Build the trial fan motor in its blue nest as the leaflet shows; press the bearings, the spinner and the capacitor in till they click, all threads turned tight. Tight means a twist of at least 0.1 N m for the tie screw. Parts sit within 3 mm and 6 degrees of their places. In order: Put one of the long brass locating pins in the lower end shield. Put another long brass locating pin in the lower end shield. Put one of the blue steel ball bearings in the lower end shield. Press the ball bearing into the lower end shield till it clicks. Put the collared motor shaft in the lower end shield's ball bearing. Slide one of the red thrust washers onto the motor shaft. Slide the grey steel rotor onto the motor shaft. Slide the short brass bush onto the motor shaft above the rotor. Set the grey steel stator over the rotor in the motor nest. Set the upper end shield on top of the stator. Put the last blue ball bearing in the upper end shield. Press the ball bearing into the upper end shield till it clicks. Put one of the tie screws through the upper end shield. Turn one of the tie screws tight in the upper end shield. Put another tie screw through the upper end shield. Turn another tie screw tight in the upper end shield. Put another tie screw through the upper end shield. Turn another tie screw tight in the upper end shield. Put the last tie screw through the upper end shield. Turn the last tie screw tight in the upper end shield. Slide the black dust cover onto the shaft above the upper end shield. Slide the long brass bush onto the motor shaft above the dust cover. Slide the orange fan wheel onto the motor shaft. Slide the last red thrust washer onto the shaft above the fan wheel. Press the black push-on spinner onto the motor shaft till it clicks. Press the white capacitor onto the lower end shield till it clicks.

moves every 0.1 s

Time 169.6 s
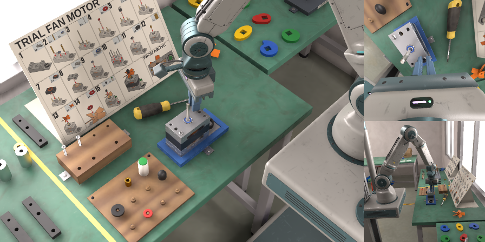C552 R509755458499600500474500597009e560624457

R499501500500558500500
R499501500500558500500
R499501500500558500500
R499501500500558500500
R499501501500558500500
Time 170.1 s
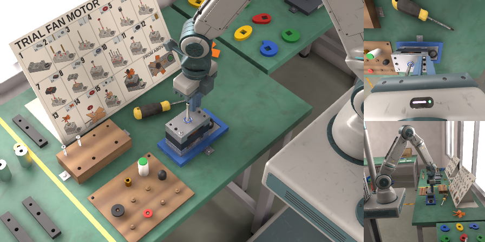C552 R509754458500600500574500567009e557623447

R499501501499558500500
R499501501500558500500
R500501501500558500500
R500501501500558500500
R500501501500557500500
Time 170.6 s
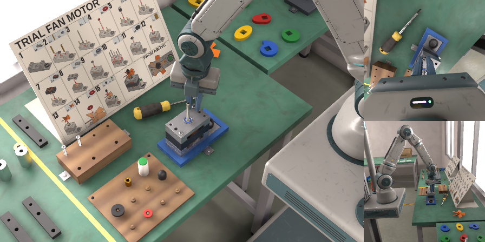C552 R509754458499600500594501465009e554623438

R500502501500557500500
R500502501500558499500
R501502501500558499500
R501502500500558500500e494503484
R501502500500558500500
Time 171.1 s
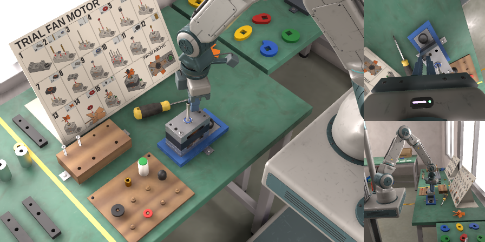C552 R508754458499600500511500401009e550624428

R501502500500558499500
R501502500500553499500
R501502500500533499500
R501502500500512499500
hold
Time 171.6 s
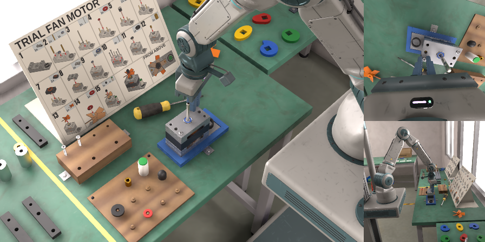C552 R508754458499600500450500413009e548626421

hold
R500500500500500500500
hold
hold
hold
R501501500500474500510
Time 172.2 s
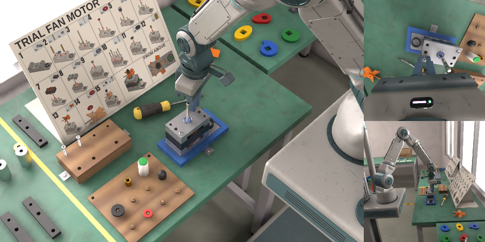C552 R508754458499600500454500411010e548626421

R501501500500450500500
R501501500500443500500
R500500500500443500500
R500500500500443500500
R500500500500443501500
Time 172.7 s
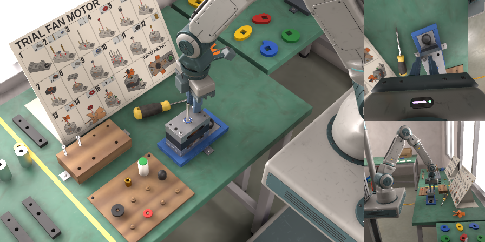C552 R509755458500600500557501417019e551624430

R500500500500443500500
R500499500500443500500
R500499500500442500500
R500500500500443500500
R500500500500443500500
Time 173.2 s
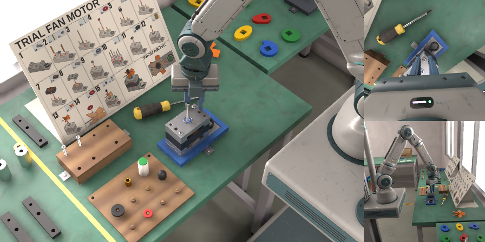C552 R509755458500600500599500511019e554623439

R500500500500443500500
R500500500500443500500
R501500500500443500500
R500500500500443500500
R500500500500443500500
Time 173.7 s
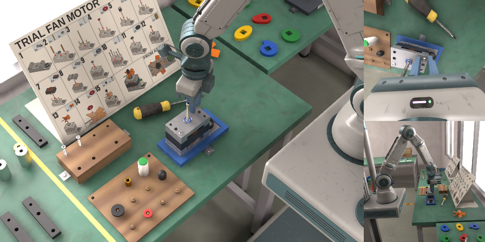C552 R509755458500600500536500593019e557623449

R500500501500443500500e507503522
R500500501500443500500
R500500501500443500500
R500500499500443500500
R500499500500443501500
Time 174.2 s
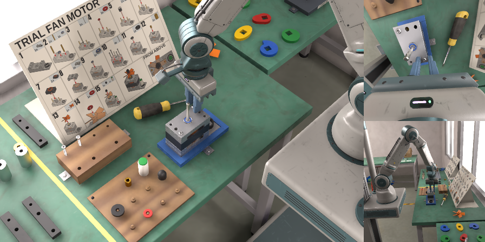C552 R509755458500600500435500576019e561625460

R501500500500443501500
R500500500501443500500
R500500500501443500500
R500500500500443500500
R501500501500450500481
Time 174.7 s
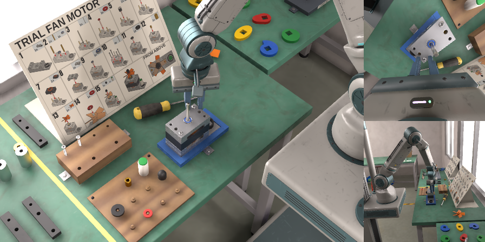C552 R509755458500600500402500479019e565629471

R500500500500491500500
R500500499500534500500
R500500499500555500500
R500500499499559500500
R499501499499559500500
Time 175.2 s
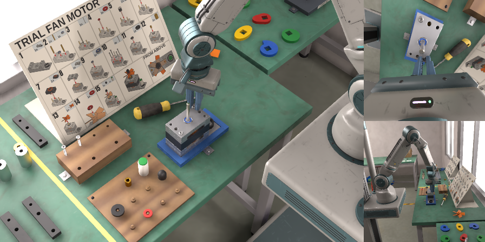C552 R509755458500600500412500547009e563627465

R499501499500558500500
R499501499500558500500
R499501499500558500500
R499501500499558500500
R498501500499559500500
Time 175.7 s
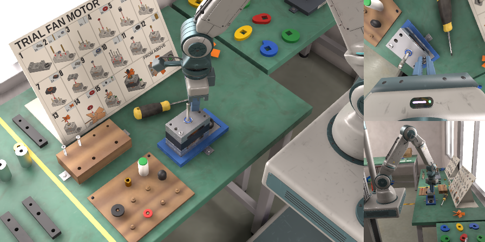C552 R509755458500600500500500600009e559624454

R498501500500559500500e494498484
R498501500500558500500
R498501501500558501500
R499501501500558501500
R499501501500559500500
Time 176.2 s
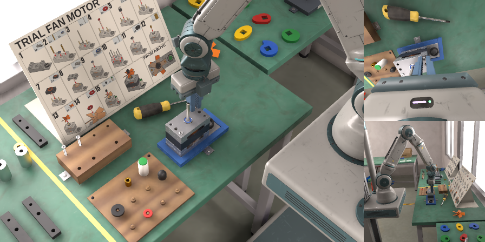C552 R509755458500600500589500546009e556623445

R499501501500559500500
R499501501500558500500
R500501501500558500500
R500501501500559500500
R500501501500558500500
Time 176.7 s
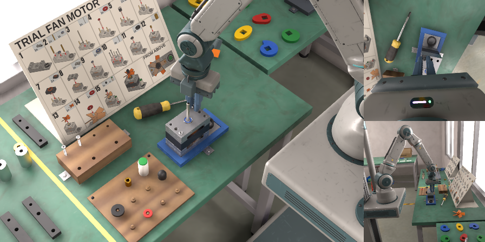C552 R509755458499600500581500441009e553623436

R500502501500558500500
R501502501500558499500
R501502501500558499500
R501502500500558499500
R501502500500558499500
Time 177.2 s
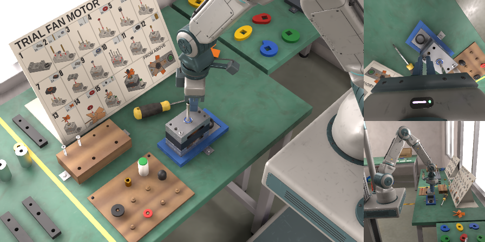C552 R508755458499600500485500401009e549625425

R501502500500554499500
R501502500500534499500
R501502500500512500500
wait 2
R500500500500500500500
hold
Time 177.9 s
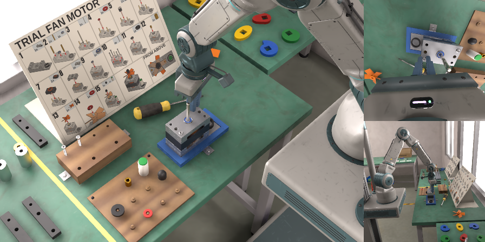C552 R508755458499600501446500416009e547626419

hold
hold
R501501500500475499510
R501501499500451499500
R501501500500443500500
R500500500500443501500
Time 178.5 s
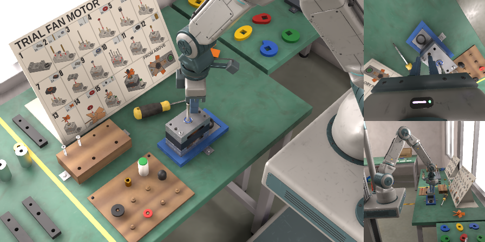C552 R509755458499600501512501401019e549625425

R500500500500442500500
R500500500500442500500
R500500500500443500500
R501500500500443500500
R500500501500443500500
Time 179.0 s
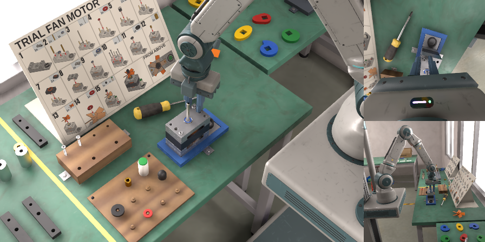C552 R509755458499600501593501464019e552623435

R500500501500443500500
R500499500500442500500
R500499500500442500500
R500500500500443500500
R500500500500443500500
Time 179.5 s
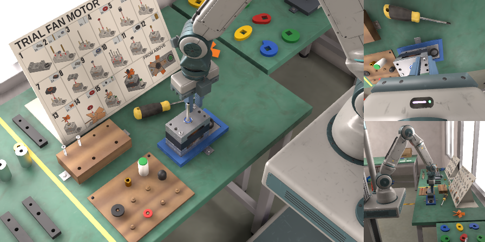C552 R509755458499600500575500566019e556623444

R500500500500443500500
R500500500500443500500
R500500500500443500500
R500500500500443500500
R501500500500443500500e507504522
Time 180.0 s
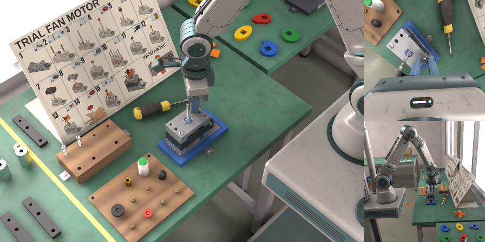C552 R509755458500600500476500597019e559624454

R500500501500443500500
R500500501500442501500
R500500500500442501500
R500500500501443500500
R500500500501443500500
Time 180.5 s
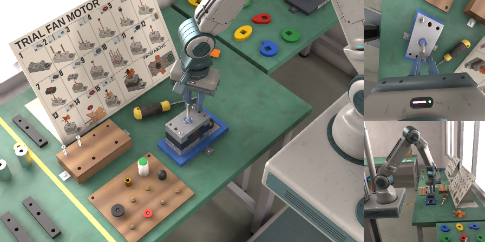C552 R509755458500600500403499524019e563627465

R500500500500443500500
R500499500500451500481
R500500500500491500500
R500500499500534500500
R500500499500554500500
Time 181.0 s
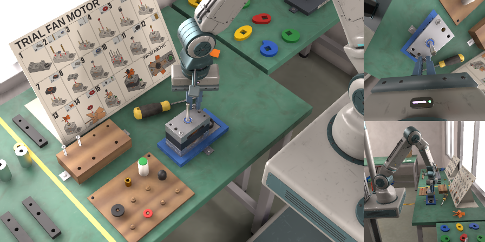C552 R509755458500600500400500508009e564628469

R500501499500558500500
R500501499499559500500
R500501499499559500500
R499501500500559500500
R499501500500558500500
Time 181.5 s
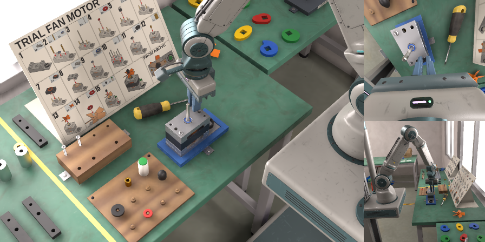C552 R509755458499600500452500588009e560625458

R499501500500558500500
R499501500500558500500
R499501500499558500500
R499501500499558500500
R499501500500558500500
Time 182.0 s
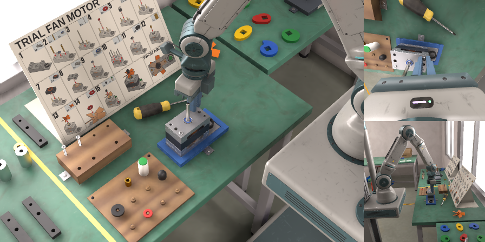C552 R509755458500600500556500583009e557623448

R499501500500558500500
R499501501500558500500
R500501501500558500500
R500501501500559500500e494501485
R500501501500559500500
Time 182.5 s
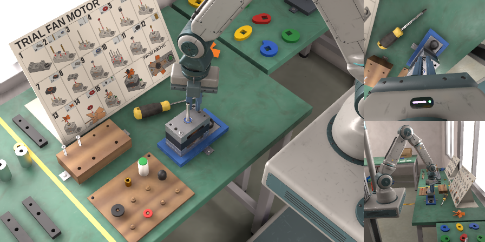C552 R509755458499600500597501477009e554623438

R500502501500558500500
R500502501500555500500
R500501500500542500500
R500501500500527499500
R500500500500487500500
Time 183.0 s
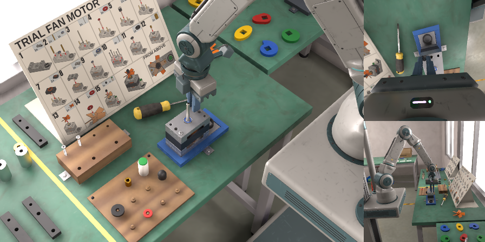C552 R509755458500600500558500419009e551624431

hold
hold
hold
hold
R501501502500515499500
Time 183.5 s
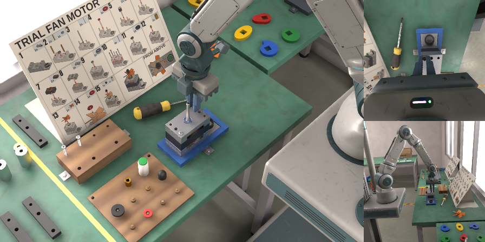C552 R508755458499600500569501428009e551623432

R501503502500530499500
R501503502500536499500
R501503501500537500500
R501503501501535500500
R500503501501532499500
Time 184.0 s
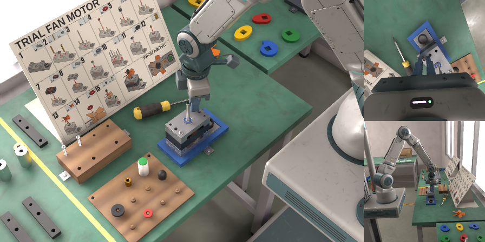C552 R509755458499600500513500401009e549624427

R500503501500528499500
R500503501500526500500
R500503501500523500500
R500503501500519500510
R500503501500512500500
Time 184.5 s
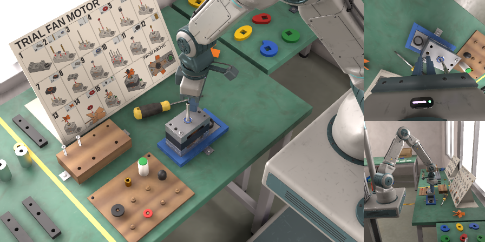C552 R509755458499600500472500404019e548626422

hold
hold
hold
hold
R501493501
R501482501
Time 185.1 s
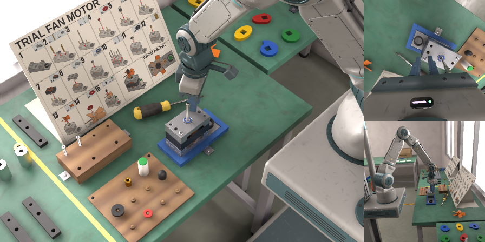C552 R509753459500600500470500405019e548625422

R500473500
R500471500500498500500
R500473500500489500500
R499476500500479500500
R495479499500472499500
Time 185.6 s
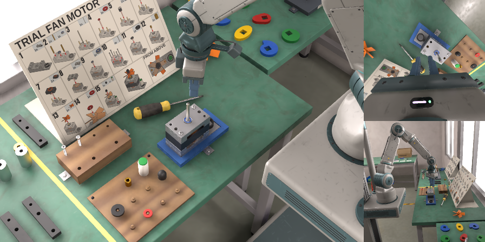C552 R508738458499600500491500400019e558619420

R490483497500469499500
R481493495500470500500
R473503493500471500500
R466510491500469500500
R463513489500466500500
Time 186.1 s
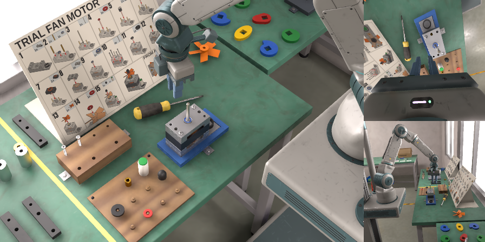C552 R495738455500600500549500413019e555621422

R462513489500465500500
R461513490499465501500
R461513490499465501500
R461513490500465501505
R461513489500465501500
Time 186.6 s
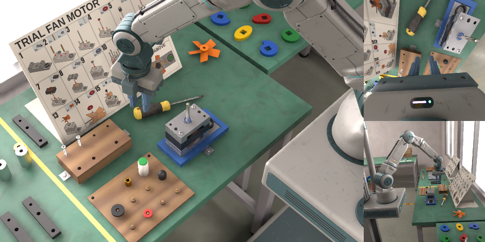C552 R473745449500600500592500462024e540632426

R461513489500465500500
R461513490500465500500
R461514490500465501500
R461513489499465501500
R461513490499465501500
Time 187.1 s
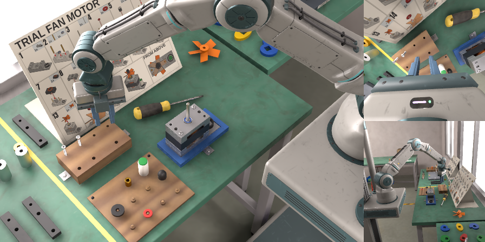C552 R452752444501600500596499528024e527647430

R462513490500466501500
R465512491500469501500
R473509493500476501500
R483506496500484501500
R492502497500492500500
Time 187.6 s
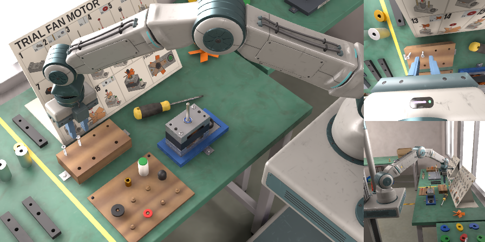C552 R437758440500600500574500567024e518663433

hold
R500500500
hold
hold
hold
R499507500500500501500
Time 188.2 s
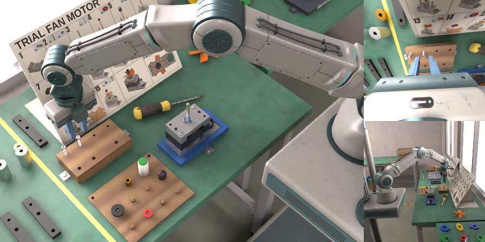C552 R437758440500600500574500567024e518665433

R498513500
R499513500
R499508500
hold
hold
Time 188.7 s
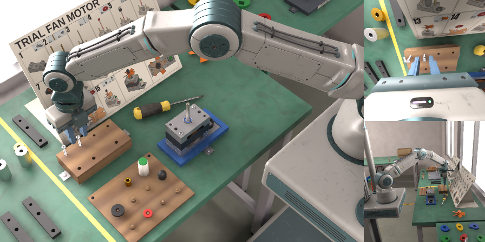C552 R436763440499600500574500568024e516667433

R500500500500500500476
hold
hold
hold
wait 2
R501490500
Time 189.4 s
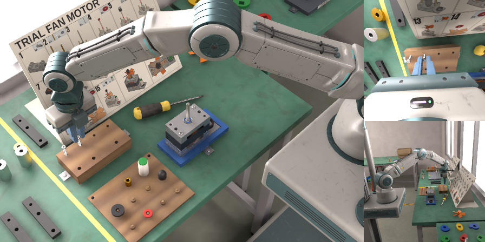C552 R436763440499600500574500568010e516667433

R501479500
R501467500
R502462500
R503466500500497500500
R504476500500493500500
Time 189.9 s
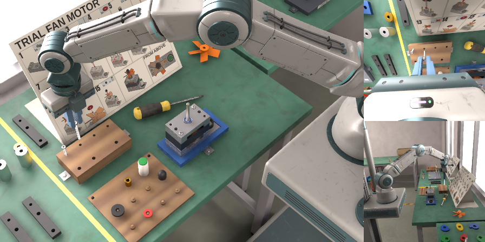C552 R437747440499600500573500569010e520659432

R504482501500484500500
R505483501500475500500
R508483501500469500500
R512485502500466499500
R516487502500465500500
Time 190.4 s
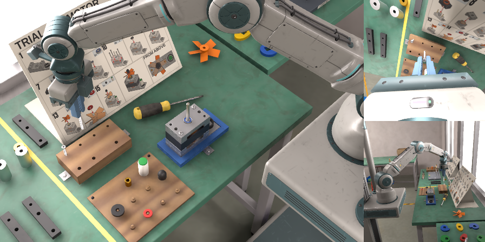C552 R441737440499600500533500594010e525651436

R520490502500465500500
R525492502500464500500
R528495502500465500500
R530498503500467500500
R529501503500468499500
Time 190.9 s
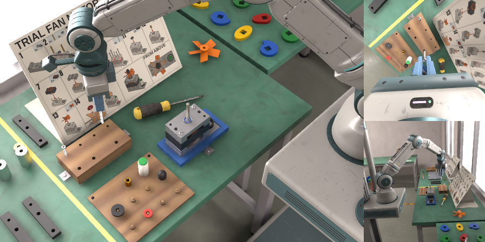C552 R455734442499600500469500595010e535639441

R529502503500467499500
R530502503500466500500
R531501503500465500500
R531501503500465500500
R530502503500465500500
